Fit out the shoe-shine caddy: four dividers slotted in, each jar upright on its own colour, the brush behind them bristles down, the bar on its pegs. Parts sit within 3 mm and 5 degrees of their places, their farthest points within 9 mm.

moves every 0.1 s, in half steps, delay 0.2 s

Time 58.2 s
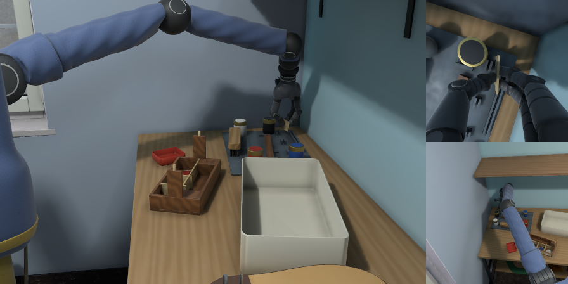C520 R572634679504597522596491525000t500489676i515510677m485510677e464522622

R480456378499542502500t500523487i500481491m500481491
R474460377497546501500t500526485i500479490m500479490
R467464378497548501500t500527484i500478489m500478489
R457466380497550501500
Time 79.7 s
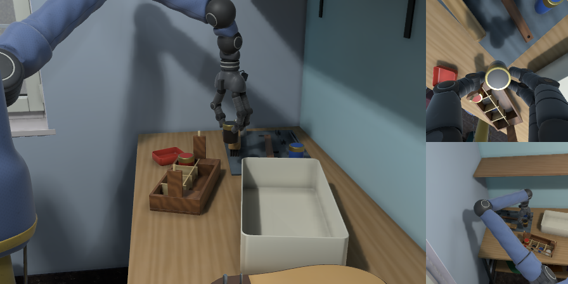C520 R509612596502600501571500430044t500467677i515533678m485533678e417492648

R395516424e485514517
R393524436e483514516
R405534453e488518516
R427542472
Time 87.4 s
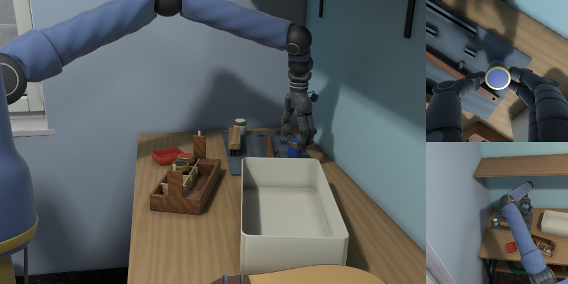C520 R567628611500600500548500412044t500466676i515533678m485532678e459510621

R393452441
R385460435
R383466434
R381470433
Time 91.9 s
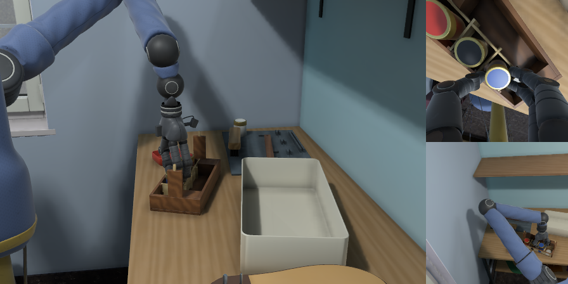C520 R470635557501600499550499413045t500466677i515534678m485533678e428499645

R499484497t500495500i500505500m500504500
R497472501t500488500i500512500m500512500
R491460514500504500500i500509500
R487456532500510500500t500493500e444474520
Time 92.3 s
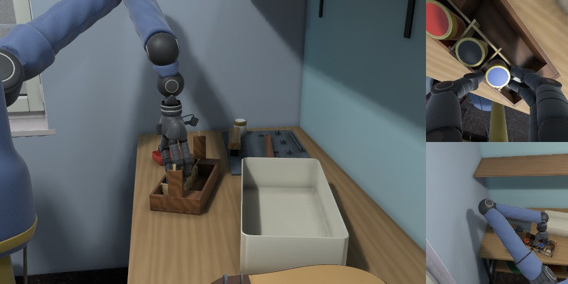C520 R470633557500600499550499413057t500459677i515540678m485538678e427497645

R476458564499518502500e412466531
R471464595499526502500e389460534
R471472612500532500500e378462533
R477480620502536501500e388470527
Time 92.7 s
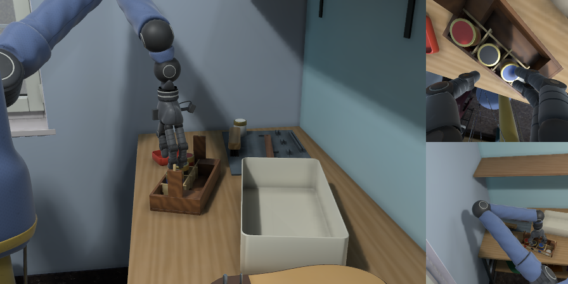C520 R465624571500600498538498407070t500453677i515546678m485546678e408489651

R487486622502538501500e400478519
R497488623502540501500e416482513
R505492624502540501500e437486508
R514494624503542499500e454488503
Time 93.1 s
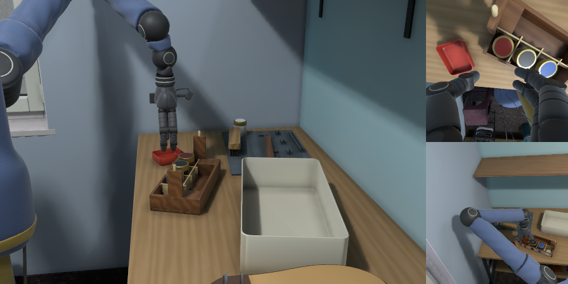C520 R462621598499600498510498400070t500453677i515546678m485546678e384484656

R522498621503544499500e474490499
R531498621503544499500e493494497
R544500618503544499500e513496495
R553502613503544499500e532498493
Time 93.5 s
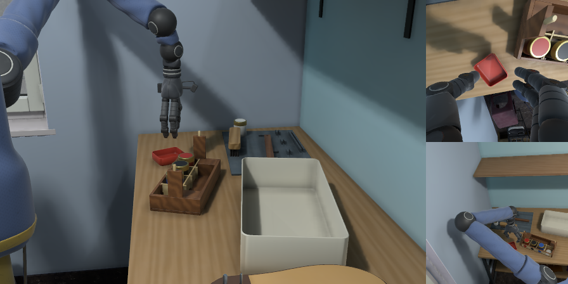C520 R467621626499600498478498403070t500453677i515546678m485546678e376481656

R561504609503546499500e548502492
R571504602504546497500e562506491
R578506597504544497500e577512488
R585506591503542499500e589518485
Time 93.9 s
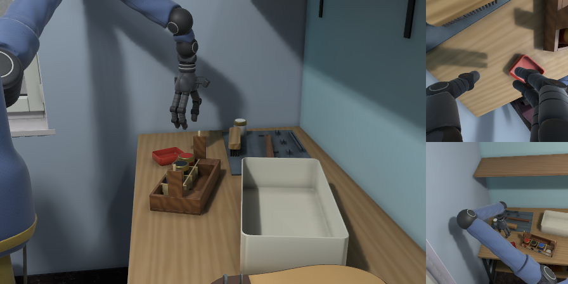C520 R480622651499600499446499416070t500453677i515546678m485546678e384481654

R593508584503540499500e599524483
R601508577502540496500e607530480
R607510568502540496500e613538476
R608512562504536497500e617546473
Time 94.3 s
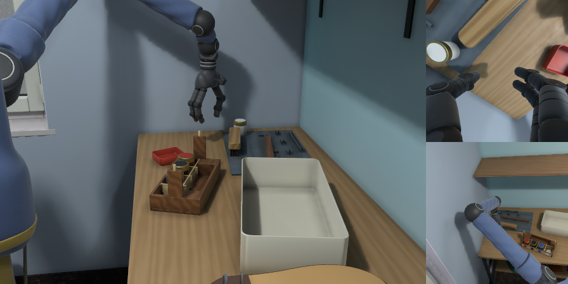C520 R500624671499600499423499436070t500453677i515546678m485546678e403484650

R600512550504532497500e610550473
R589510536503526499500e599552474
R566508520501518498500e574546480
R541508506502510496500
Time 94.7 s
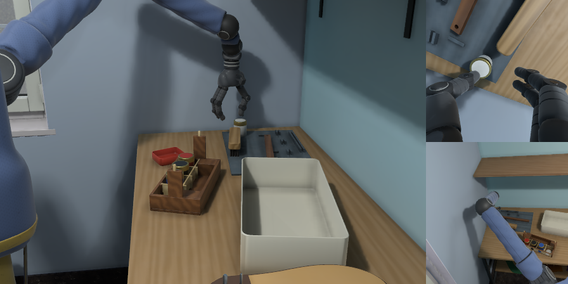C520 R522627683499600499410499457070t500453677i515546678m485546678e424492643

R518504500
hold
hold
hold
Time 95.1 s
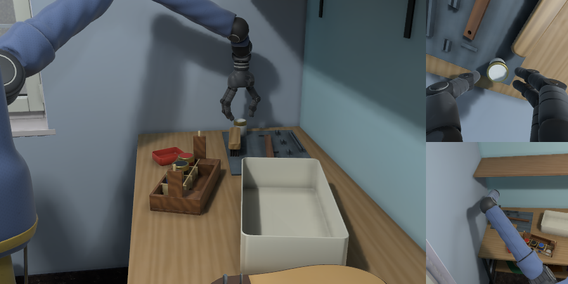C520 R527628685500600500408500461070t500453677i515546678m485546678e429495642

R500510496t500504500i500496500m500496500
R500520496t500505500i500495500m500495500
R500524496t500505500i500495500m500495500
R502522496502502501500t500505500i500495500m500495500
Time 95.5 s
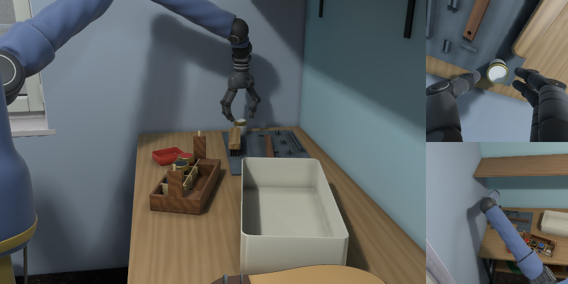C520 R527631684501600500408500461065t500455677i515543678m485543678e429496642

R499518497t500505500i500495500m500495500
R499510497500500500500t500505500i500495500m500495500
R498502499t500505500i500495500m500495500
Rt500505500i500495500m500494500
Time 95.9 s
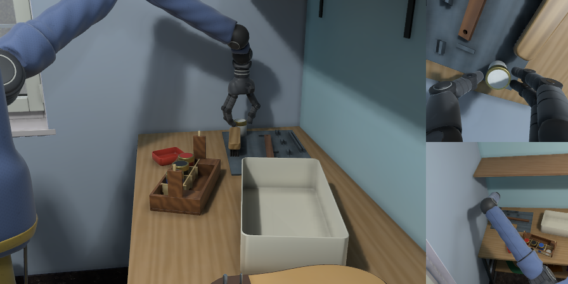C520 R527635684500600500408500461054t500461677i515537678m485538678e430498643

Rt500505500i500494500m500494500
Rt500501500i500494500m500494500
Rt500503499i500498499m500498499
Rt500507498i500497498m500496498
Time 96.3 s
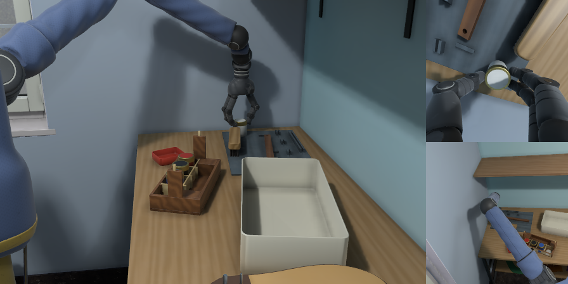C520 R527636685500600500408500461046t500464677i515533679m485533679e430498643

Rt500512497i500494498m500494498
R500494496m500493498
R500486496i500493499
R497474496
R497452492i500492498m500492498
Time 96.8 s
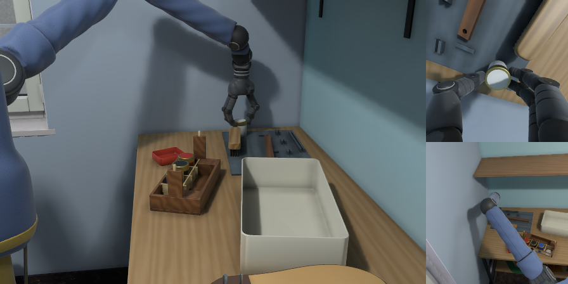C520 R527635684500600500408500461044t500466676i515533678m485533678e430498643

R495432482e494478490
R489418453e482462487
R480412424e474448481
R479420399e472448480
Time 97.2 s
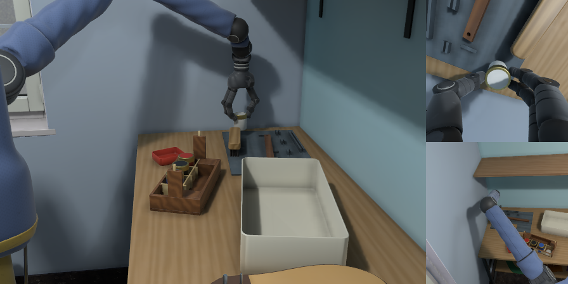C520 R526624682501600500408501461044t500466676i515532678m485533678e425489641

R479438381e475456482
R481454372e481466484
R482464370e486476487
R480472369e492482489
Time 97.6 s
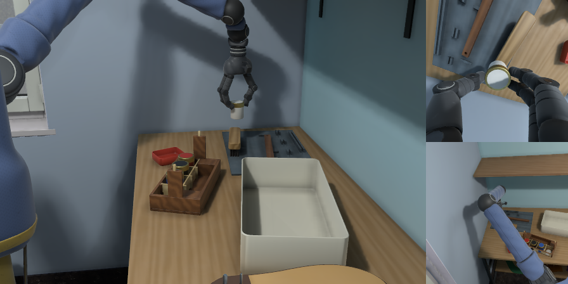C520 R522609659501600501408501461044t500466676i515532678m485533678e416476637

R479478366497498501500e495488491
R477484365e501494494
R476488365e505498494
R473492366e510500494
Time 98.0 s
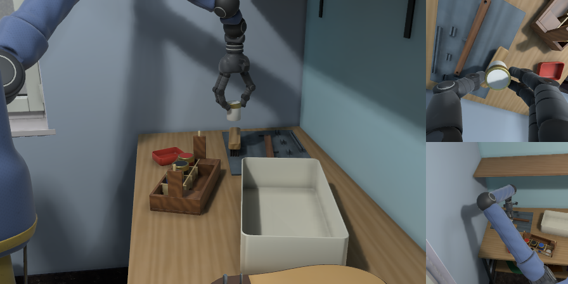C520 R517604631501600501408501461044t500466676i515532678m485533678e412471634

R470496366e515504496
R467498369e520508496
R461502367e522510495
R454506372e525512494
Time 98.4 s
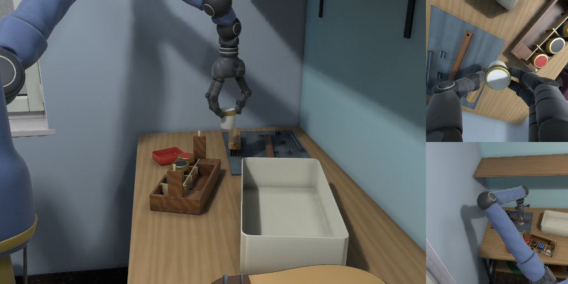C520 R511602603501600501408501461044t500466676i515532678m485533678e412470633

R449510374e529514496
R443514378e532518498
R437518382e535520497
R429524389e536522495
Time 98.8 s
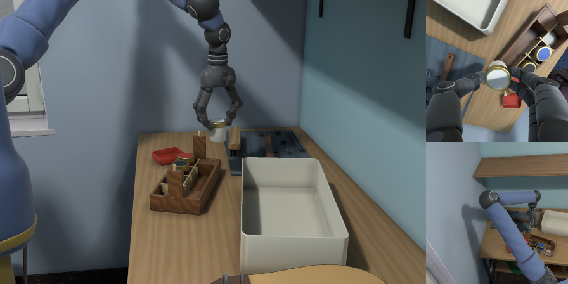C520 R500604576501600501408501461044t500466676i515532678m485533678e417471631

R422528394497498501500e537524493
R413536404e540528495
R410542415e543530494
R420548436e545536495
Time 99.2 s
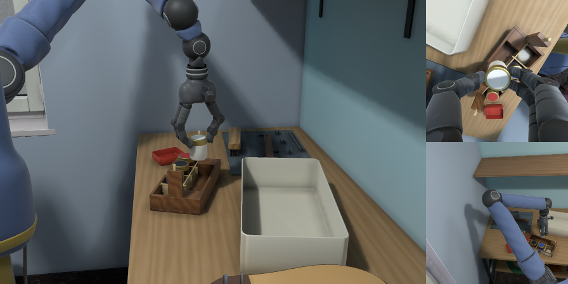C520 R484610553501600501408502460044t500466676i515532678m485533678e424474629

R435552456
R461544475
R483528490499500502500
R493512497
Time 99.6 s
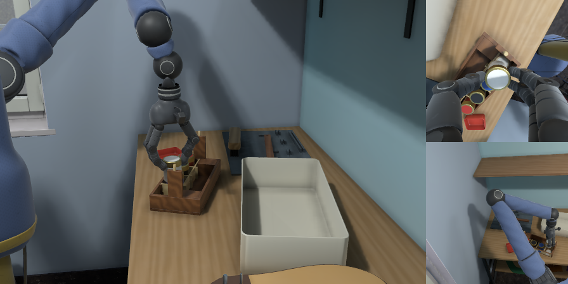C520 R468621540501600500408501460044t500466676i515532678m485533678e433481627

hold
hold
R500504500
R499514502497500501500
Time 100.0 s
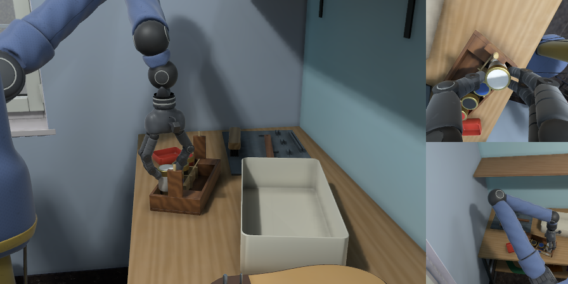C520 R467624540501600500408501460044t500466676i515532678m485533678e434482627

R500528500
R498538499
R498536499
R499528497501500498500
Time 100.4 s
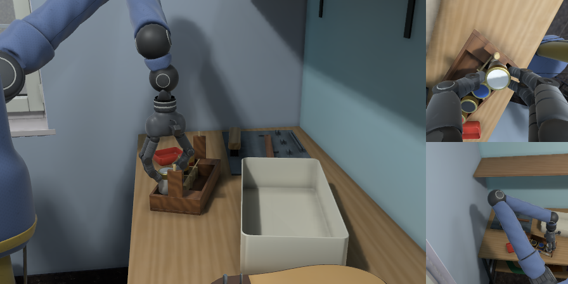C520 R467629540500600499408499460044t500466676i515532678m485533678e437485627

R499518497
R496510498
R498504499
R498500499
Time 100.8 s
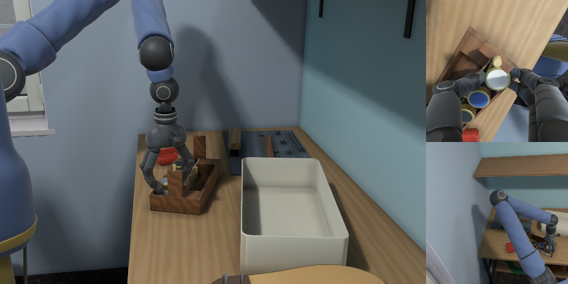C520 R467635540500600499408500460044t500466676i515532678m485533678e441488627

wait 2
Rt500505499i500496500m500496500
R498502499t500499500i500499500m500499500
R498500499t500498500i500502500m500502500
R498498499t500498500i500503500m500503500
R500486500t500497500i500504500m500505500
R503474504500498500500t500492500i500509500m500509500
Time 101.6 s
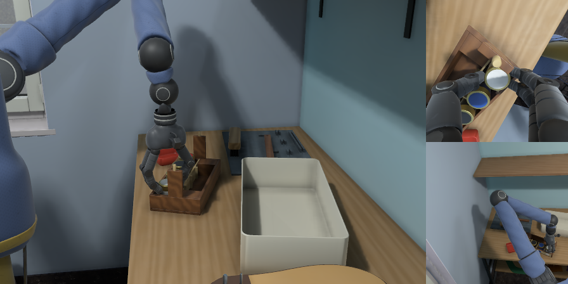C520 R467635540501600499408500460047t500464676i515533678m485533678e441488627

R513466524500492500500t500485500i500516500m500515500
R528466549500484500500t500479500i500522500m500521500
R548468576500476500500t500475500i500526500m500525500e441478532
R562474593500470500500t500473500i500526500m500527500e445484532
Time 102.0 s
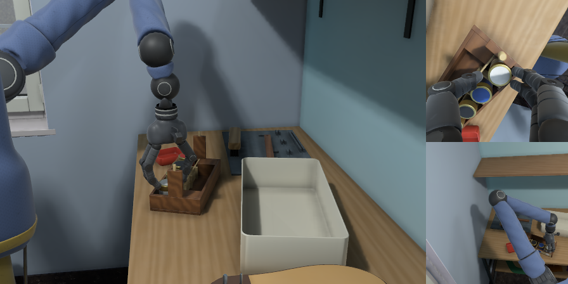C520 R470630544501600499410500456071t500453677i515546678m485546678e433483629

R570482604500468500500t500473500i500525500m500527500e453486524
R572486605503466499500t500479501i500518501m500520501e465492519
R570488604503466499500t500489501i500512500m500512500e478500514
R570490604503466499500t500494500i500508499m500507499e485502513
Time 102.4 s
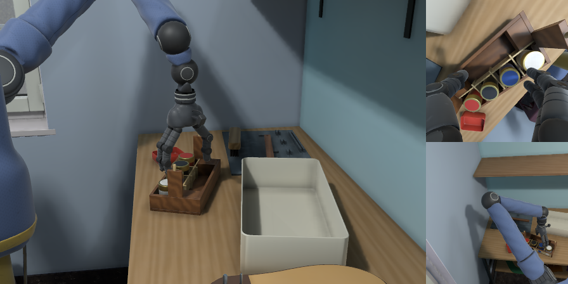C520 R484626565500600498422499437139t500418677i515579679m485580679e422480635

R569494608503466499500t500496499i500505499e493506510
R566498609503466499500e500512509
R563498610503466499500e506516510
R561500610503466499500e511518510
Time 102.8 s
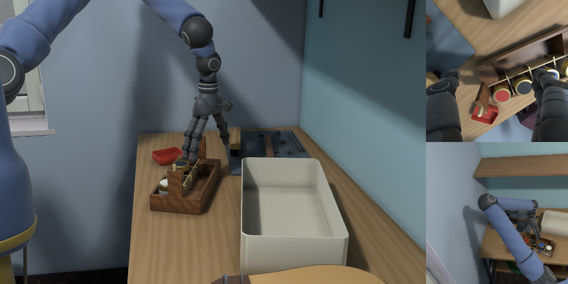C520 R499625589500600499442499419152t500408677i515590678m485590678e418480638

R555502612504466497500e514520509
R549502616504466497500e514524509
R542504617503466499500e515528511
R533508617503466499500e516532512
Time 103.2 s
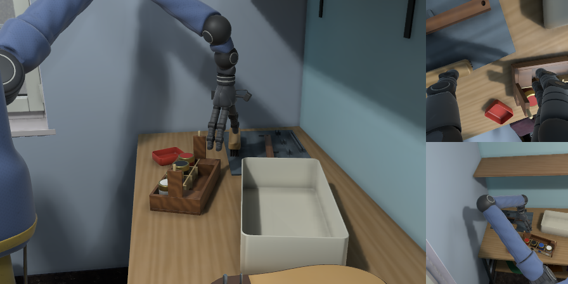C520 R512625614500600499464499407152t500408677i515591678m485590678e419483641

R522512608503470499500e516532514
R512514592503476499500
R505514564503484499500
R500512533503492499500
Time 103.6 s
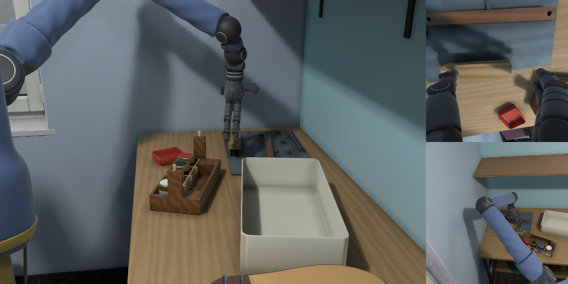C520 R519628640500600499488499401152t500408677i515591678m485590678e419488644

R499506511
R498500499
hold
hold
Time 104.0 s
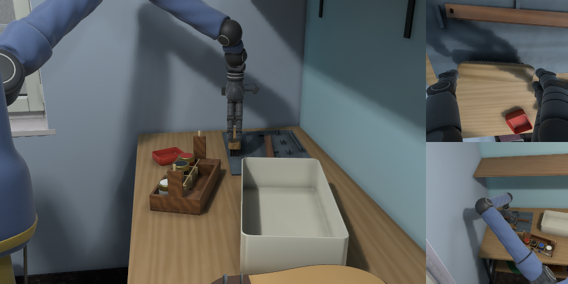C520 R519630647500600499493499400152t500408677i515591678m485590678e420490645

Rm500501500
Rt500496497i500505498m500505498
Rt500487491i500514492m500514492
Rt500478484i500522486m500522486
Rt500477483i500522485m500523485
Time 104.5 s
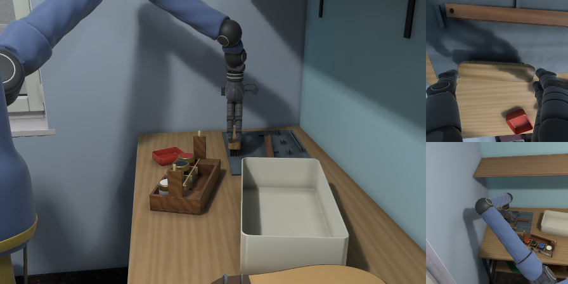C520 R519630647500600500493500400152t500405675i515593677m485593677e420490645

Rt500485488i500515489
Rt500494494i500508494
hold
Rm500501499
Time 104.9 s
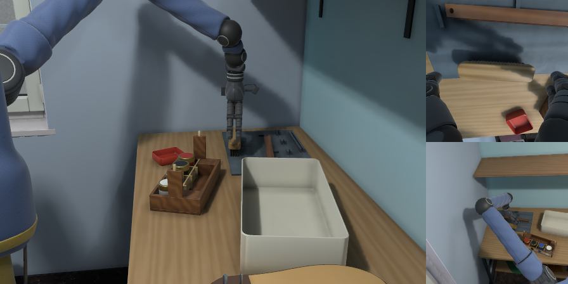C520 R519630647500600500493500400152t500381657i515617662m485617662e420490645

Rt500504504i500495502m500496502
R499498497t500508507i500496502m500496502
R499500497t500502502i500499501m500499501
R499510497t500502502i500497502m500498501
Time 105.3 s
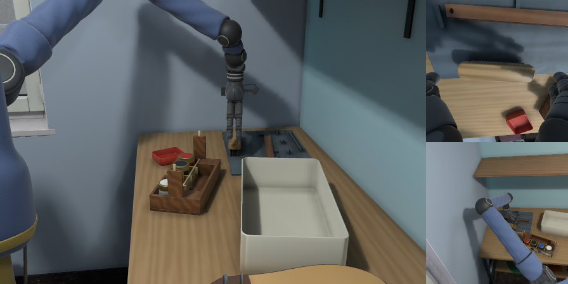C520 R519631647500600500493500400152t500385660i515614662m485615662e420490645

R501518498t500504504i500495503m500496502
R501522498500498500500m500496501
R499522497t500505504i500496503m500497502
R500516496i500496503m500496503
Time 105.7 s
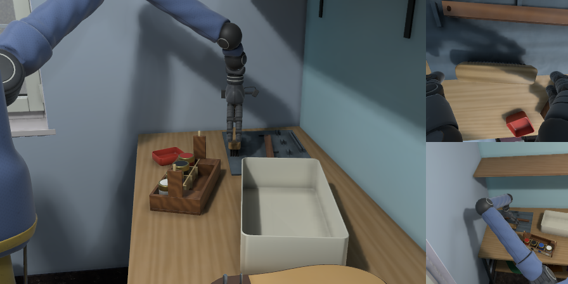C520 R519634647500600500494500400152t500389664i515611665m485611664e421492645

R500508496t500504502i500497501m500497502
R499502497t500501500i500498501m500497502
hold
Rt500498499
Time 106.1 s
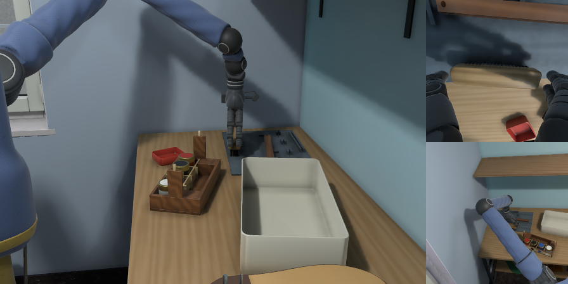C520 R519637647500600500494500400152t500393667i515607667m485608666e422493646

hold
R499498497
hold
hold
hold
R498496499
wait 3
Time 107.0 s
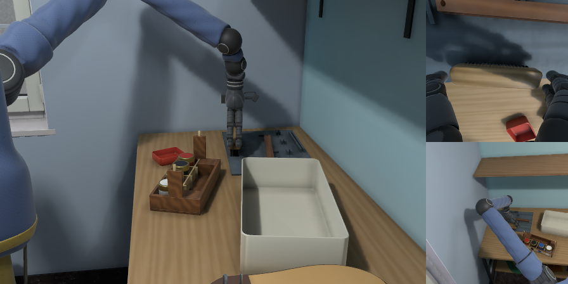C520 R519638647500600500494500400152t500391665i515607667m485607667e422493646

R500498496t500505504i500497503m500496504
R499500497
R499500497t500505504i500496504m500494504
Rt500506504i500494504m500492505
Rt500501500i500493504m500493504
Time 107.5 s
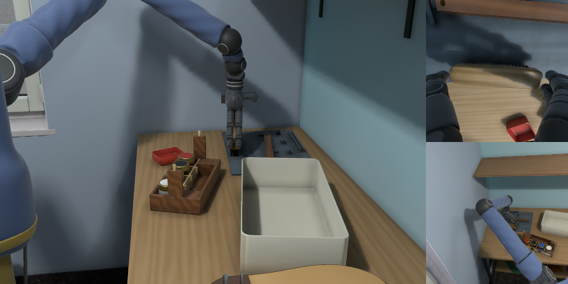C520 R519638647500600500494500400152t500395669i515605669m485604670e422493646

Rt500502501i500497501m500498501
Rt500507503i500495502m500496501
Rt500512506i500493503m500494503
Rt500514507i500491504m500491504
Rt500512506
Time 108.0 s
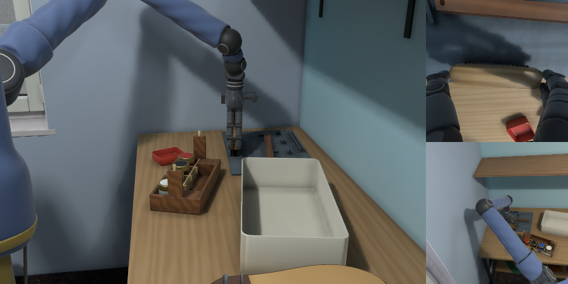C520 R519638647500600500494500400152t500398670i515601672m485601672e422493646

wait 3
R499496497
R499488497
R498476495e502502501
R496460485e496494498
R494448466500502500500e494484493
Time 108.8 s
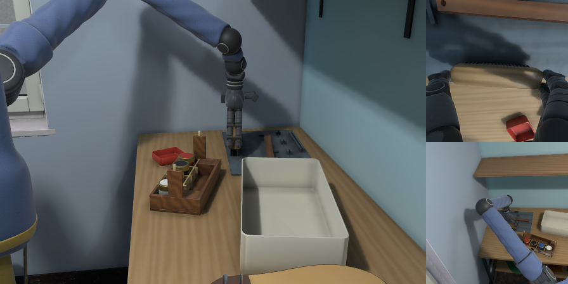C520 R519636647500600500494500400152t500398670i515601672m485601672e421492646

R490442433500504500500e495478487
R485444405500504500500e496476485
R483450386502506501500e503482484
R483456377500506500500
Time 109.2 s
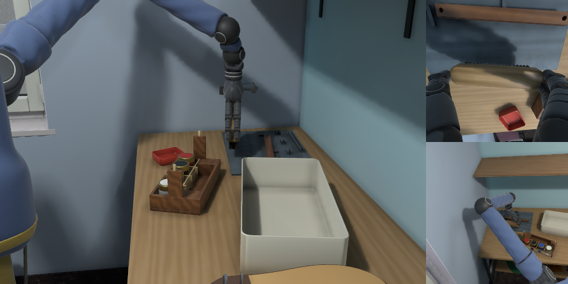C520 R517625634501600500492500400152t500398670i515601672m485601672e417486644

R483464372499506502500
R481468372499506502500
R475474371499506502500e523502489
R469478370497508501500
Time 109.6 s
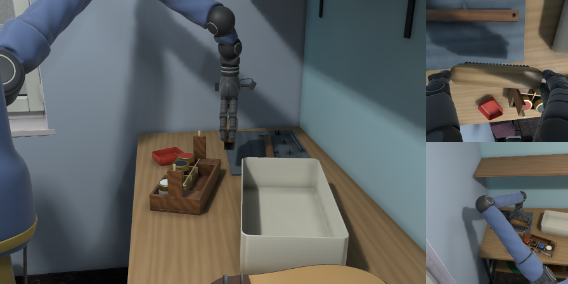C520 R512617607501600501488501401152t500398670i515601672m485601672e417481640

R461486373497508501500
R452494378497506501500
R439506385497506501500e527518495
R434520396499506502500e530526501
